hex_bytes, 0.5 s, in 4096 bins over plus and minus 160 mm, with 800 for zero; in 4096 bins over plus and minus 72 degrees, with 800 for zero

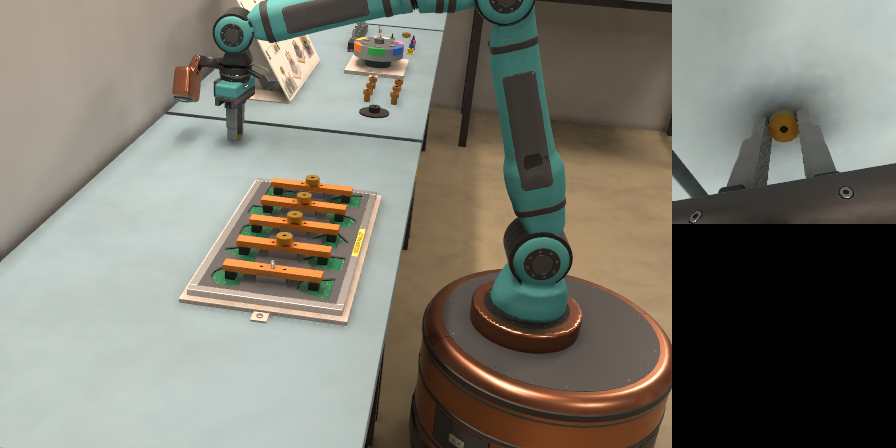R -185 628 1696, 0 100 0, -29 0 -96, 24. Camera 647, 3 44 90, 100 -6 0

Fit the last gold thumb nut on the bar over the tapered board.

9F5BC268480380361AFFF
